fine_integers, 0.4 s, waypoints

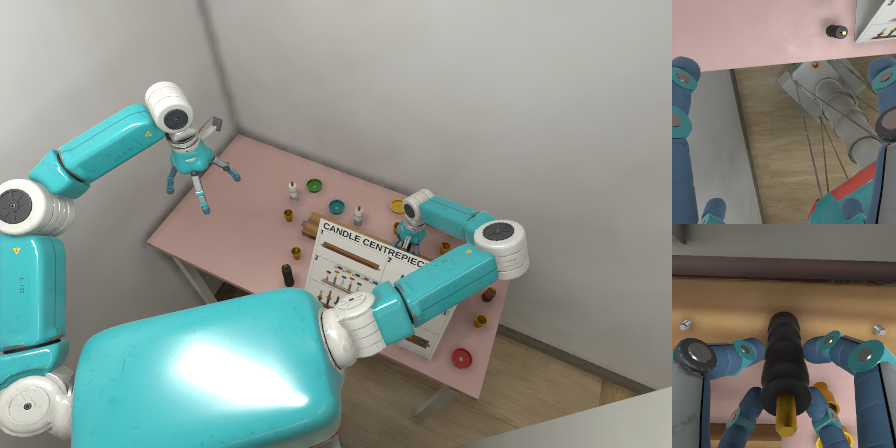R 342 -530 120, 0 1 -100, 99 12 0, 38, tips 0 -26 123, 26 0 123, 0 26 123, -26 0 123. L 419 -23 485, 0 0 -100, 0 -100 0, 126, tips 0 73 123, 73 0 123, 0 -73 123, -73 0 123. Base. Camera -189 -175 1177, 53 -13 -84, -24 -97 0
34160,-53024,12033,-20754,-23520,-162,3769,0,-2559,12278,2561,0,12269,0,2550,12337,-2569,0,12339,41891,-2332,48465,31413,3,-10,12610,0,7273,12311,7279,0,12309,0,-7279,12309,-7281,0,12308,0,0,0

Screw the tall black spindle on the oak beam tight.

34124,-53010,12076,-8600,-30196,-86,3738,0,-2495,12285,2578,0,12265,0,2538,12342,-2558,0,12344,41895,-2330,48456,31414,5,1,12610,0,7273,12311,7279,0,12309,0,-7279,12309,-7281,0,12308,-30,0,2
